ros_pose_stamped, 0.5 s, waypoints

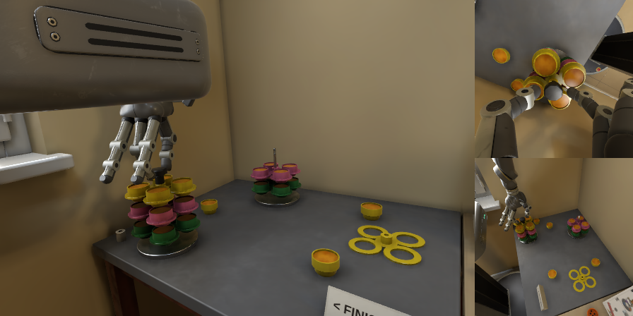R 304 235 188, 0 0 -100, -92 -40 0, 47, tips 0 -36 176, 30 122 159, 0 34 178, -30 125 157. Camera -59 -277 324, 76 61 -22, 61 -79 -8
pose: {position: {x: 0.3042, y: 0.2354, z: 0.1877}, orientation: {x: -0.836, y: 0.548, z: 0.001, w: 0.000}}
gripper: {position: 0.0473}
thumb: {thumb_x: 0.0000, thumb_y: -0.0363, thumb_z: 0.1758}
index: {index_x: 0.0303, index_y: 0.1220, index_z: 0.1594}
middle: {middle_x: 0.0000, middle_y: 0.0343, middle_z: 0.1781}
ring: {ring_x: -0.0303, ring_y: 0.1247, ring_z: 0.1571}

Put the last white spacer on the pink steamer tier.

pose: {position: {x: 0.3045, y: 0.2355, z: 0.1727}, orientation: {x: -0.836, y: 0.548, z: 0.000, w: 0.000}}
thumb: {thumb_x: 0.0000, thumb_y: -0.0366, thumb_z: 0.1758}
index: {index_x: 0.0303, index_y: 0.1260, index_z: 0.1554}
middle: {middle_x: 0.0000, middle_y: 0.0342, middle_z: 0.1782}
ring: {ring_x: -0.0303, ring_y: 0.1247, ring_z: 0.1573}
